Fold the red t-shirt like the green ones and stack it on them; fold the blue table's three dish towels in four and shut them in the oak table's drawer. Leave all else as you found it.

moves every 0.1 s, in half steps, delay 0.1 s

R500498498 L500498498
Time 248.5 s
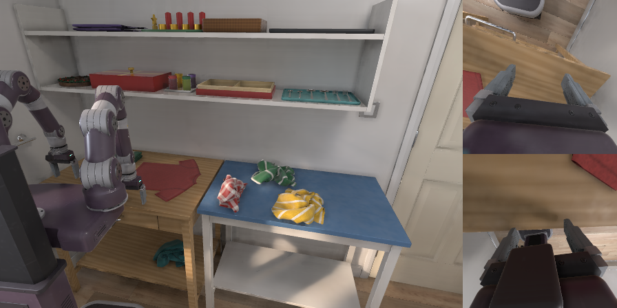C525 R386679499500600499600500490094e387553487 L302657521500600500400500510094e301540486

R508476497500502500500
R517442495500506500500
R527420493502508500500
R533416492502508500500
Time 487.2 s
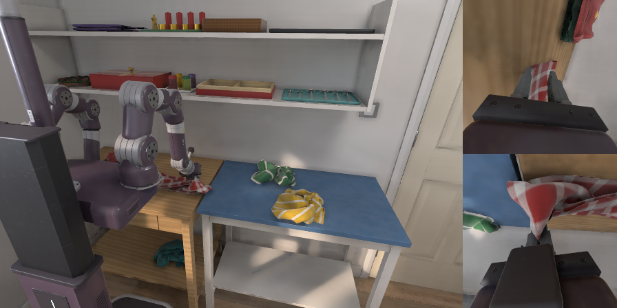C525 R458661534521571568402519510007e441552480 L351671551514559580520419556034e345570516

R516448537 L495462472496506508500
R518458538 L503462476495512512500
R519464540499500498500 L510462478495516516504
R522470541 L520460477495520516500
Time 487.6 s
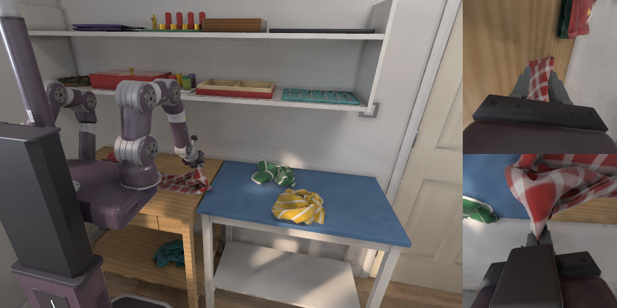C525 R461650542521571567402519510007e441544478 L350663544514562577529423557037e345561514

R522472543 L531456478494522514500
R525474545499502498500 L540456475494524513500
R525476545499502498500 L547458475493524511504
R525480547 L553460475494526508500
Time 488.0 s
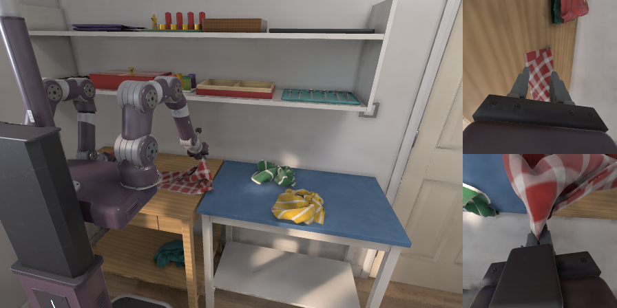C525 R466645552522571567403521510007e443543480 L357655539518568571546430555041e349548509

R525482547500500500500 L558464477494526508500
R523486545 L558472479494526508500
R522490543499502498500 L559478481494528508503
R522496541 L562484483494528508500
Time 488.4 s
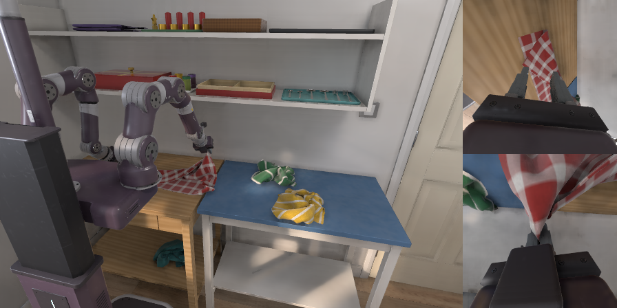C525 R471642561522572566403521510007e445544484 L367648535525572565558435549045e355537501

R519500540499500498500 L562488484497530509500
R518504538 L566490483499530509500
R520508538500500500500 L570492482499530509500
R520512538 L574492481499532509500
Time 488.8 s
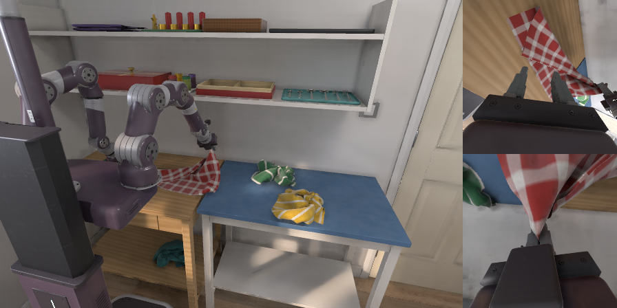C525 R476642572523572565403522511007e447549489 L382645531533576555574442536048e361532496

R520516538500500500500 L576492480498532507503
R518522536 L579494477498530507500
R518526536499502498500e512540530 L581496478499530509500
R518530536 L587496477499532509500
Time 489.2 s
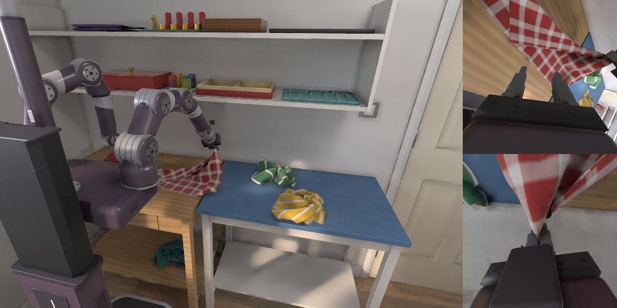C525 R480646581523573564403521510007e449557495 L398644527539579546583448518051e368530491

R517530532 L583496478498530507500
R510520518e507530517 L552496486499518504500e515502493
L517498495500508500500
R497496497500500500500
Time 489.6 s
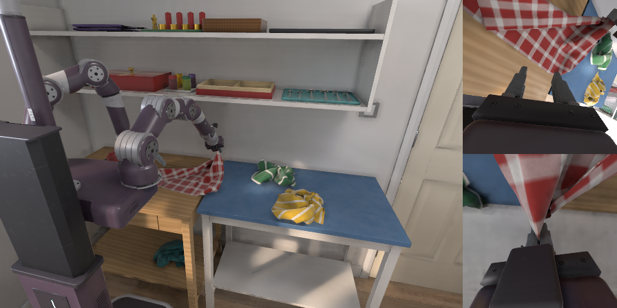C525 R484653588524573564403522511007e451566500 L414644524542582538589454502051e374530488

hold
hold
L499498498
hold
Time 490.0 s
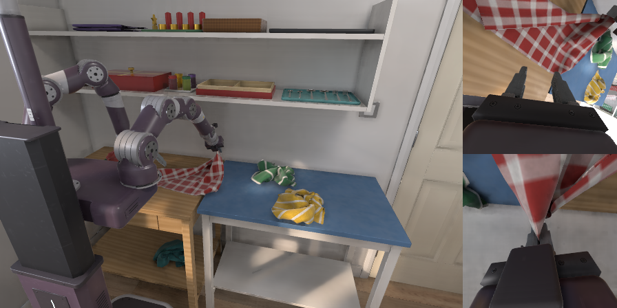C525 R483652588524573564403522511007e451565500 L414644523543582537588453501051e374531489

hold
R495496504502500499500 L483498507494490502500
R491494511504498499500 L468498517489478504497
R490492516504498499500 L461500523485474505500
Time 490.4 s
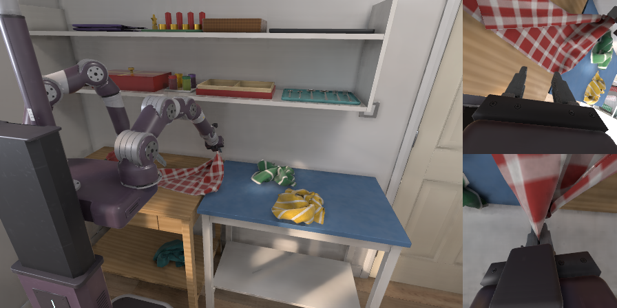C525 R483652588523573564403522511007e451565500 L413644524542583537588453505051e373530489

R488492516504498499500 L459500523485476505500
R486490515506496498500 L459502523487476504500
R483490514e492510502 L461502523487474504497
R481492512504498499500e490512501 L461502523487474504500
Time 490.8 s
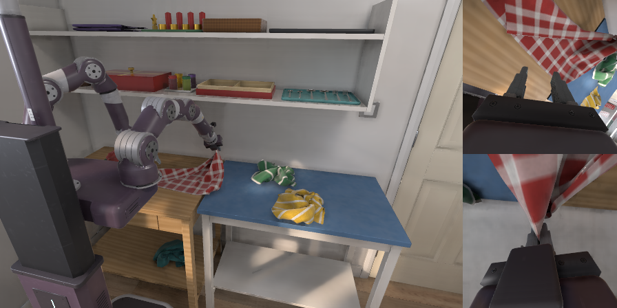C525 R481651592523571567403522510007e450567501 L405644529533588534587457526048e370529492

R479490513504498501500e490512501 L460502525487474504500
R478490511504496501500e489510499 L460502525487474504500
R478492511504496499500e489512497 L458504526487474504497e491502524
R475490508504496501500e488510495 L460504527487474504500e492502528
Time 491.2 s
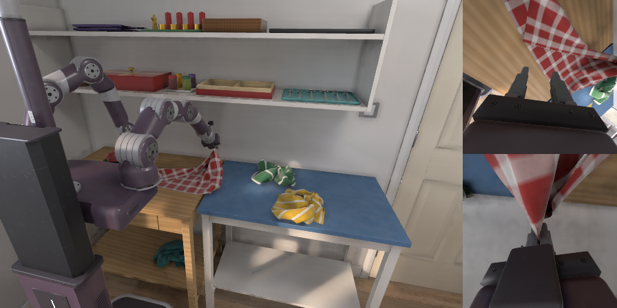C525 R477650595522569569403522508007e448568501 L397645534524592530581464547045e366529495

R475490506506496500500e487510494 L460506527487474504500e491504532
R472492505e487510494 L457508529487474504500
R471490507504496501500e486508496 L455508531485474507496
R468488506504494501500e486508496 L455516531483474507500
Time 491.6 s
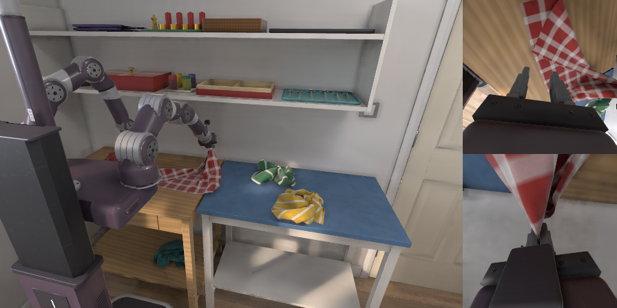C525 R472649597520567572403522506007e445570500 L389647540516596525571472565042e364529501

R466488506504494499500 L458520532485474507500
R464490507504494501500 L460524532485474507500
R463488508504494501500 L458526532485474507497
R461488508504494501500 L458530532485474507500
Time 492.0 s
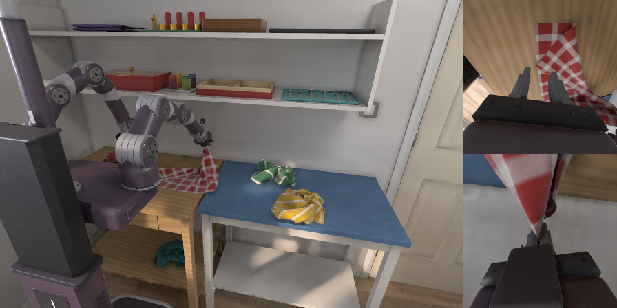C525 R465647599518564575403522504007e442570499 L380651547507599514557484580038e361535508

R459488509504494501500 L458532532487474506500
R454488508505494503500 L458534534487474506500
R458488507503494503500 L462532531487476504500
R472492505 L476520518492486502500
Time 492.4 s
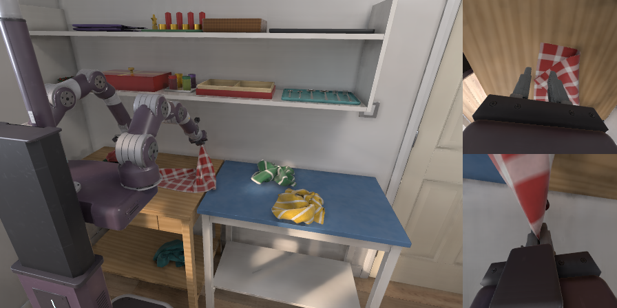C525 R457644601514562577402521500007e438569499 L371658555501600504541496591035e357543517

Re493530485 L491506505498496501497
Re497534484
Re496534482
Re496534482
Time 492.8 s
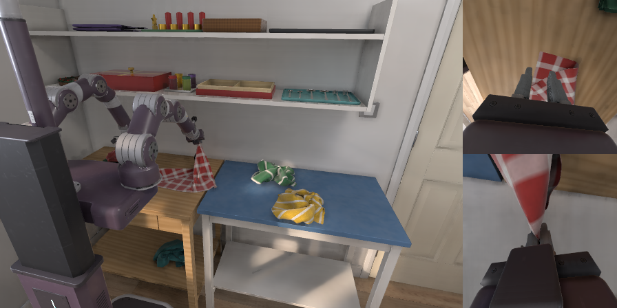C525 R453644602512562578402521499007e437568499 L368661558501600500535500594032e356547520

Re496534482
Re496534482
Re496534482
Re496534482
Re496534482
Re496534482
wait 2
R487528500
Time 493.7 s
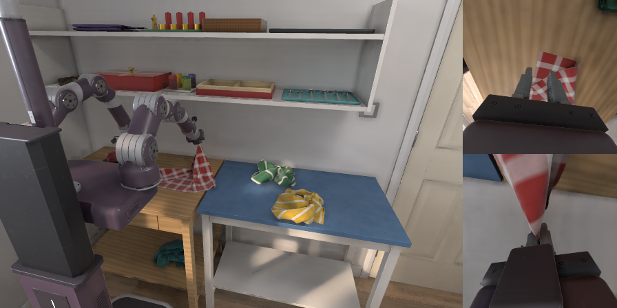C525 R453644602512562578402521499007e437568499 L368661558500600500535500594032e356547520

R476554503501498502500e493542517
R476554503e493540519
R480536502503498501519
R484518501
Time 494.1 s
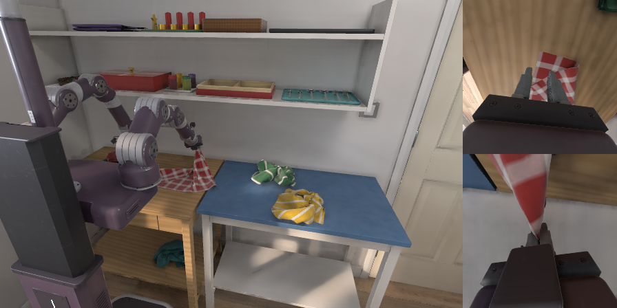C525 R450654602511562578402520498007e436574502 L368661558500600500535500594032e356547520

R488500502501500502537
R493498498501500502500
R497496497500498500500
R500492494494494494500
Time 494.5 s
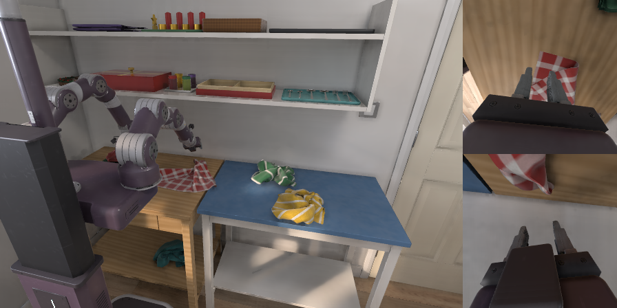C525 R447655603510562578402519498052e435576502 L368661558500600500535500594032e356547520

R503484491488488487500e503470510 Le500502500
R507474483484486484500e505452509 Le499504498
R511464475484486482500e506446500 Le499504498
R513458469484486482500
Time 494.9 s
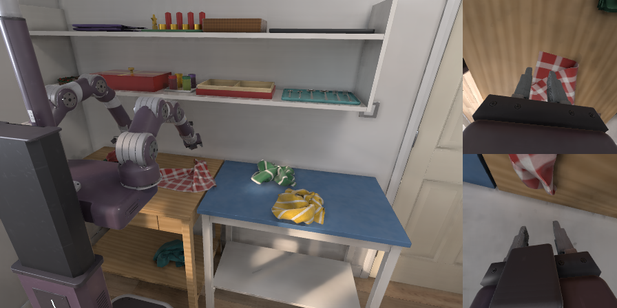C525 R449651601509567573405527487052e436570503 L368661558500600500535500594032e356547519

R514454466484486482500e506448486 Le500502500
R516458464484484484500e507454481 Le499504498
R518460463483484485500e503480491 Le504500505
R517470461483482485500
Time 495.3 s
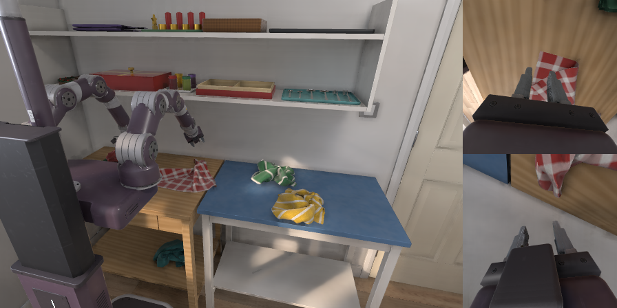C525 R452642594511574567411537473052e437558500 L368661558501600500535500594032e355548519

R518478463483482485500
R518492463483482485500
R518496465483480485497
R518502463481480485500
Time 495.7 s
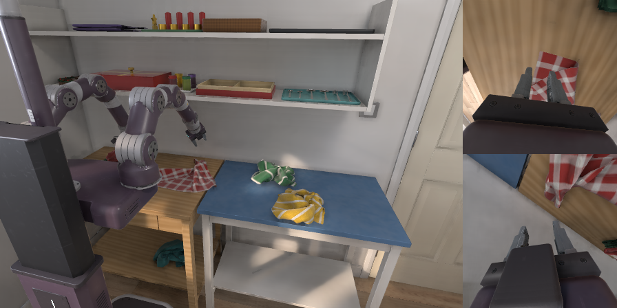C525 R456639586511580559421543457052e439553496 L368661558500600500535500594032e356547520

R519502460481478487500
R518504459483478486500
R518504459483478486500
R520506458481478487500
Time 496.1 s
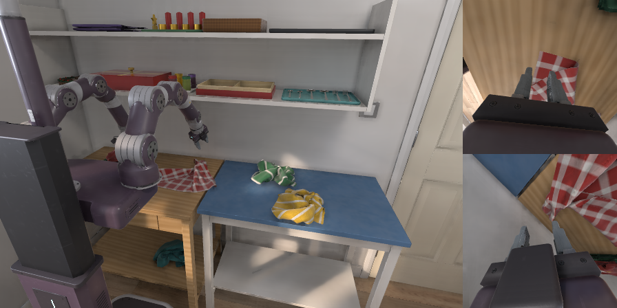C525 R461640578511586550434544439049e441549494 L369661558500600500535500594032e356547520

R520508458482478489497
R518508459482476489500
R518508459482476491500
R518510459482476491500
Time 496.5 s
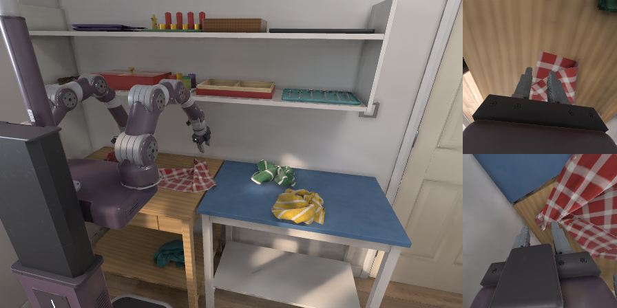C525 R465642569511591540450540423046e443547492 L369661558500600500535500594032e356547520

R518512459482476491500
R517510461483476493500
R513510462484476495496
R512510465484474495500
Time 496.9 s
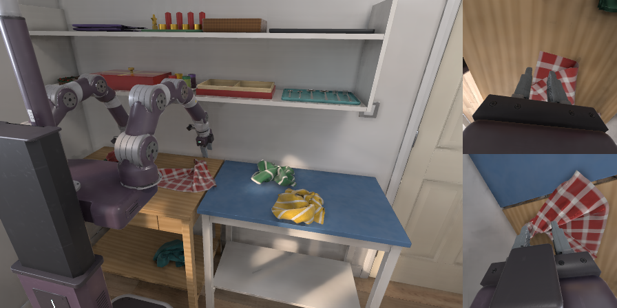C525 R469644561510595530468532411043e446547491 L369661558500600500535500594032e356547520

R511512467484474497500
R509512470484476497500
R509514470486476496497
R507516470487474498500
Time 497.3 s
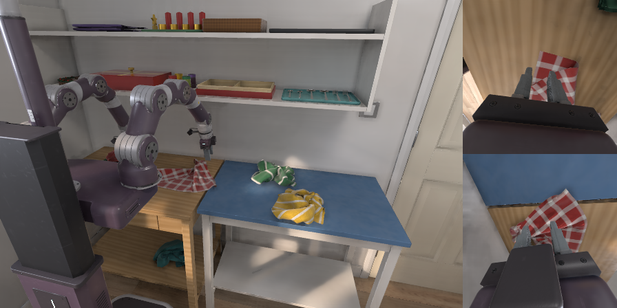C525 R471647555508597521487522403039e448547491 L369661558500600500535500594032e356547520

R505516471487474500500
R507518475489476499500
R509520474487476500497
R507522475487474500500
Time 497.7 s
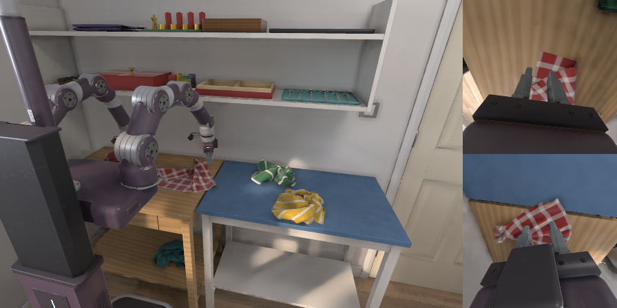C525 R473651549505599513506513401036e450549491 L369661558500600500535500594032e356547520

R505524475490474501500
R503524476490474501500
R503524476490474501497
R504524480490474503500
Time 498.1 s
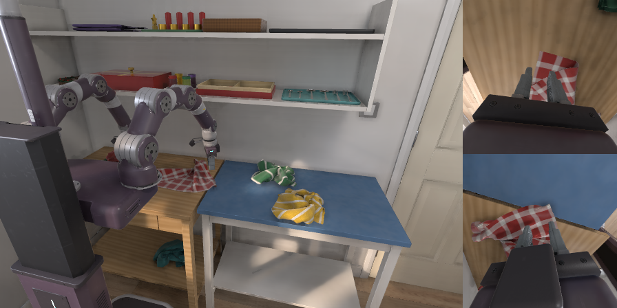C525 R474657544502600505525505403033e452552492 L369661558500600500535500594032e356547520

R502524480490476503500
R500516487494486502500
hold
hold
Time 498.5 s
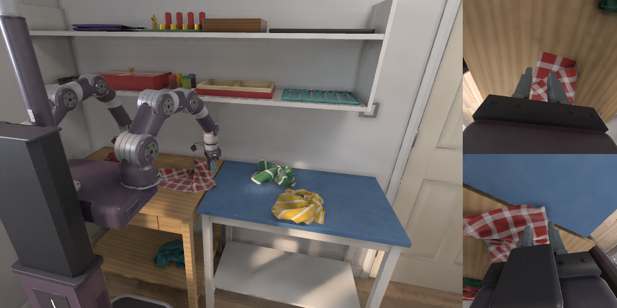C525 R475661541500600500538500408033e454556493 L369661558500600500535500594032e356547520

hold
hold
hold
R497496499
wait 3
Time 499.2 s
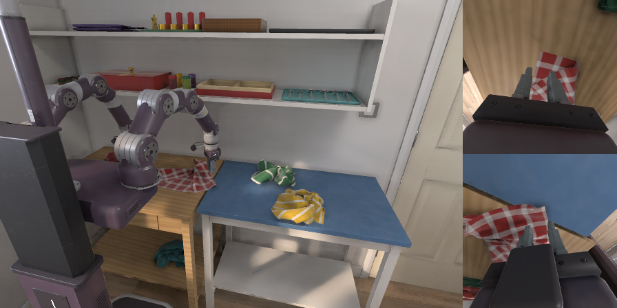C525 R475661541500600500538500408033e454556493 L369661558500600500535500594032e356547520

R500522500 L499522504500502500500
R503546503500498500500 L499544511500506500500
R506558505 L500554513500508500500
R506556505e509546516 L500552513500508500500
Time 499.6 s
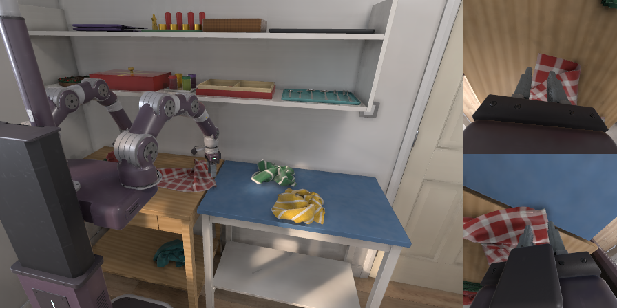C525 R475668542499600500539500408033e455560495 L369667559500600500538500592032e356552522

R503554503499498498500e508544518 L500552513502508499500
R503548501e506546513 L499546511502506499500e501532508
R501528502502498499500 L498528507502504499500e504528513
R500508500 Le502512506
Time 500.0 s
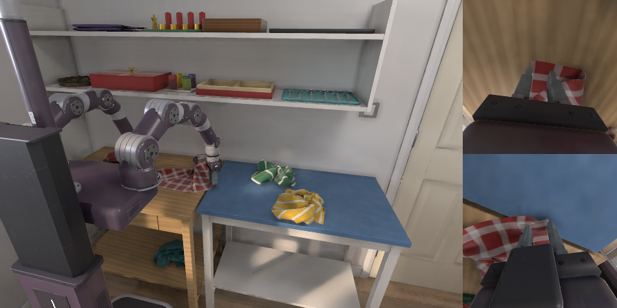C525 R476678543500600499540499408033e456570498 L369677562500600500542500591032e357562525

hold
hold
hold
hold
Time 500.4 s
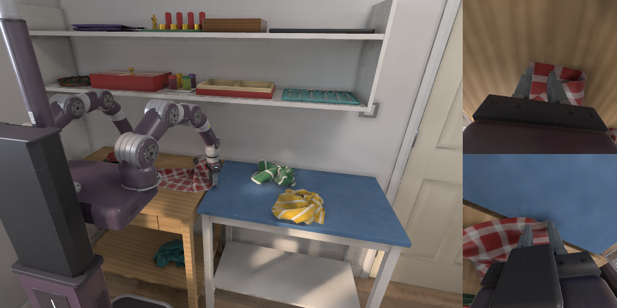C525 R476679543500600500540500408033e456571498 L369679562500600500543500590032e357563526

R499506498 L499504498
R499512498 L499510498
R499512498 L499512498
R497512499500500500497 L499512498
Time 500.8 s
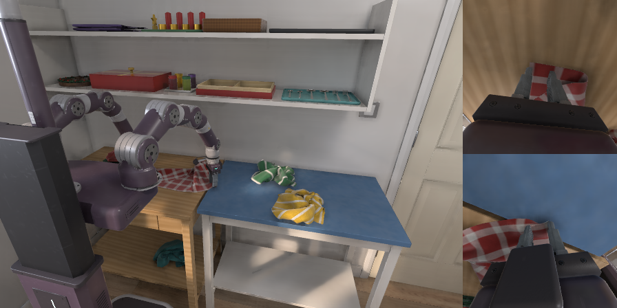C525 R476681543500600500540500408033e457573498 L369680562500600500543500590032e357565526

R499516496500500500509 L499512498
R501518496 L499512498
hold
R499502498 L499504498
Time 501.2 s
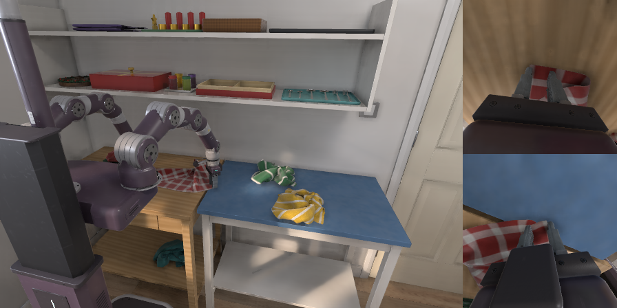C525 R476684543500600500540500408032e457576499 L369682562500600500543500590032e357567527

hold
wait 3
R497500503500500500496 L501504502500500500496
R495500506500500500490 L502504506500500500490
R496500508 L502504506
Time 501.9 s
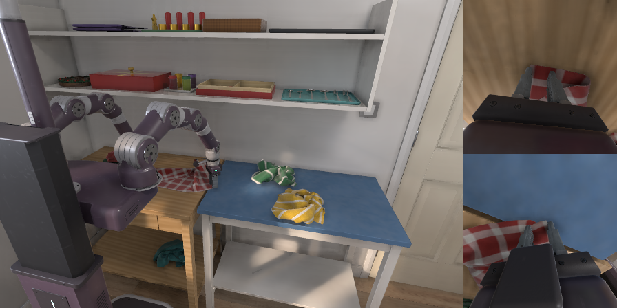C525 R476684543500600500540500408032e457576499 L369682562500600500543500590032e357567527

R496500508500500500496 L502504506500500500490
R496502508 L503504503
R495502506502500499495 L503504503
R495502506 L501504504498500501491
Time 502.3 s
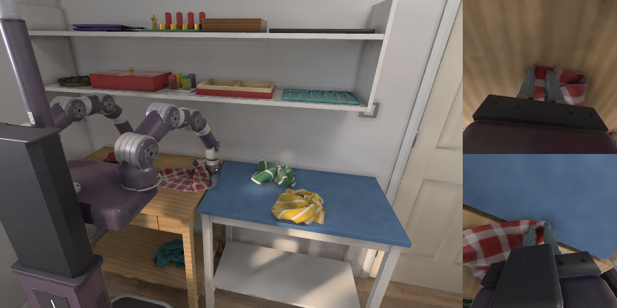C525 R476684544500600499540499408019e456577500 L370682564500600500543499590022e358568527

R495502506501500502496 L501504504500500500490
L501504502500500500490
R497502503500500500497 L501504502500500500497
R497502503
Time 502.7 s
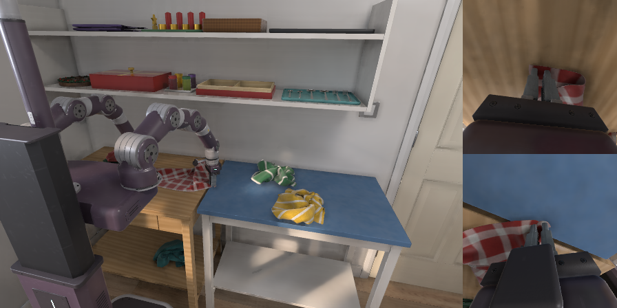C525 R475684545500600500540500408010e456577500 L370682565500600500543500590012e358569527

R497502503503500501503
hold
R497502499500500500497 L499504498500500500497
R498502501 L500504500
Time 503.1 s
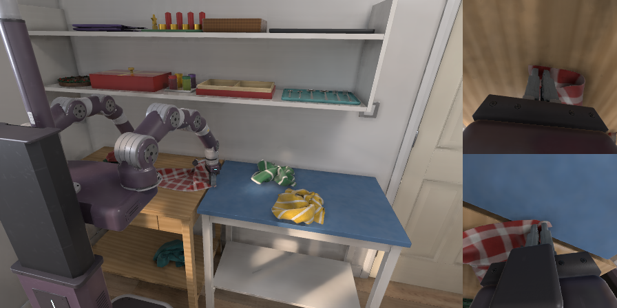C525 R475684546500600500540500408008e456577500 L370682565500600500543500590010e358569527

R498502501501500502505
hold
hold
hold
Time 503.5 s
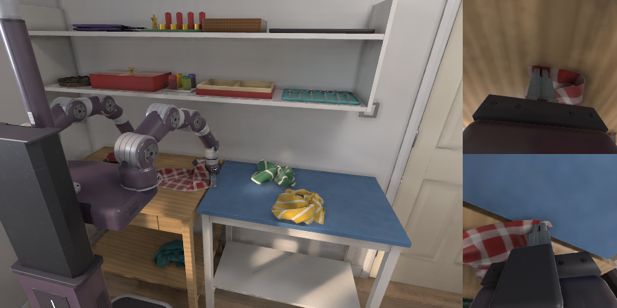C525 R475684546500600500540500408004e456578500 L370682565500600500543500590004e358569527

R497502499500500500495 L497504499500500500495
hold
R498502501 L499504498
hold
hold
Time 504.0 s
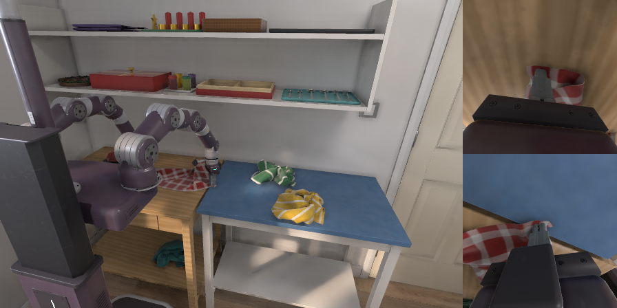C525 R475684546500600500540500408001e456578500 L370682565500600500543500590000e358569527

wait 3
L499488498
L499476498500500500517
L500478500
hold
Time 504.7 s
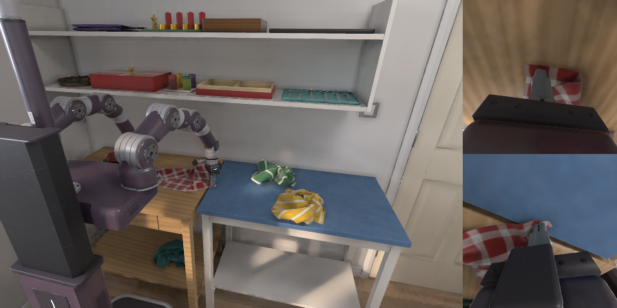C525 R475684546500600499540499408001e456578500 L370680565500600500543500590009e358567527

hold
L500498500500500500516
L501498502
L501500504500500500517
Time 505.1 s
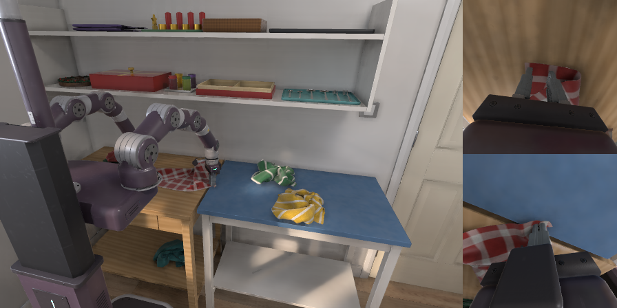C525 R475684546500600499540499408001e456578500 L370679565500600500543500590033e358566527

L502500506
L504500505
hold
L500498500
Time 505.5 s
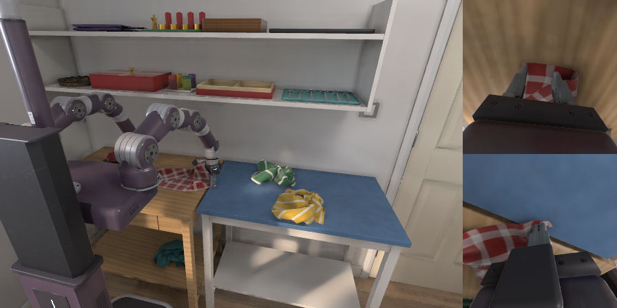C525 R475684546500600499540499408001e456578500 L371679567500600500543500590050e358567527

hold
hold
L499504498
L499510498
L499512498
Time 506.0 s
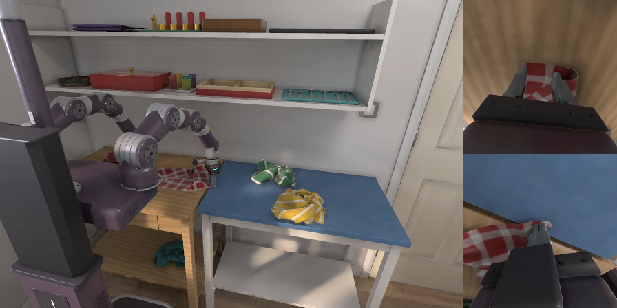C525 R475684546500600499540499408001e456578500 L371679567500600500543500590050e358567527

L499512498
L499512498
L499510498
L498506501
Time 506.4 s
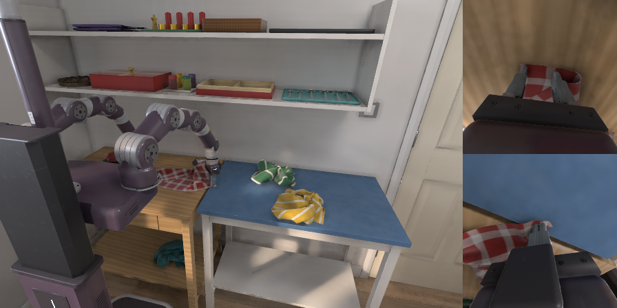C525 R475684546500600499540499408001e456578500 L371682567500600500543500590050e358570527

hold
hold
L501506502500500500495
L502506506500500500490
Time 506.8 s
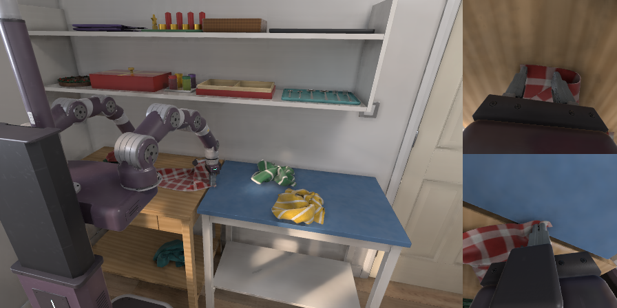C525 R475684546500600500540500408001e456578500 L371682567500600500543500590050e358570527

L502506506
L502506508500500500495
L504506507
L504506505500500500496
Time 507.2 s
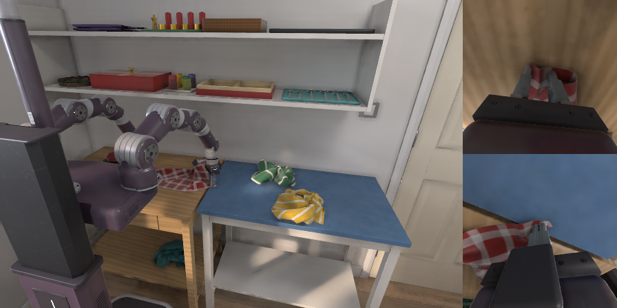C525 R475684546500600500540500408001e456578500 L372682569500600500543500590035e358571528

L502506506
L502506506500500500495
L502506506
L501506504500500500494
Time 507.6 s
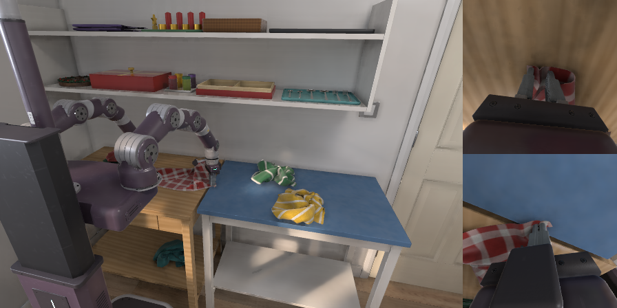C525 R475684546500600500540500408001e456578500 L373682570500600500543500590026e359572528

L501506504
L501506504500500500496
L501506504
L501506504500500500495
